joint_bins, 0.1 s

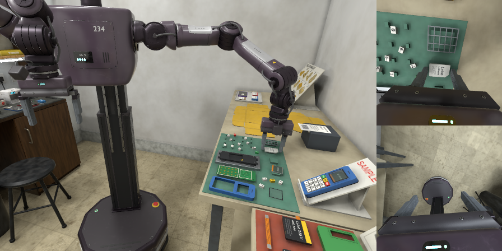R joints 130 23 -118 123 -60 24 -172, 370 -61 1058, 0 0 -100, 0 -100 0, 110. L joints 3 94 -36 69 -59 15 46, 300 679 875, 1 0 -100, 43 90 0, 58. Torso joints 780. Base. Camera 947 222 1276, -90 15 -40, 16 99 2

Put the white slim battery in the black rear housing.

128 128 128 128 128 128 128 255 128 128 128 128 128 128 128 108 128 128 128 128
